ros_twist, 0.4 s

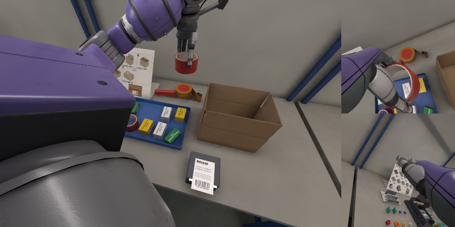R 467 -369 332, 49 8 -87, 85 15 50, 30, tips 55 104 74, 26 144 97, 4 153 102, -18 147 95. L 429 399 357, -17 -22 -96, -59 -76 28, 88, tips 15 3 125, 21 -100 126, 4 -100 125, -12 -97 122. Base. Head 51 48. Camera 68 61 601, 42 52 -75, 77 -63 0

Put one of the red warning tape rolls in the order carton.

right_twist: {linear: {x: 0.000, y: 0.000, z: 0.000}, angular: {x: 0.00, y: 0.00, z: 0.00}}
right_gripper: {position: 0.029}
right_thumb: {thumb_x: 0.000, thumb_y: 0.000, thumb_z: 0.000}
right_index: {index_x: 0.000, index_y: 0.000, index_z: 0.000}
right_middle: {middle_x: 0.000, middle_y: 0.000, middle_z: 0.000}
right_ring: {ring_x: 0.000, ring_y: 0.000, ring_z: 0.000}
left_twist: {linear: {x: 0.122, y: -0.190, z: -0.005}, angular: {x: 0.00, y: -0.01, z: -0.40}}
left_gripper: {position: 0.072}
left_thumb: {thumb_x: 0.000, thumb_y: 0.000, thumb_z: 0.000}
left_index: {index_x: 0.000, index_y: 0.000, index_z: 0.000}
left_middle: {middle_x: 0.000, middle_y: 0.000, middle_z: 0.000}
left_ring: {ring_x: 0.000, ring_y: 0.000, ring_z: 0.000}
cmd_vel: {linear: {x: 0.000, y: 0.000}, angular: {z: 0.000}}
head: {pan: 0.00, tilt: 0.00}
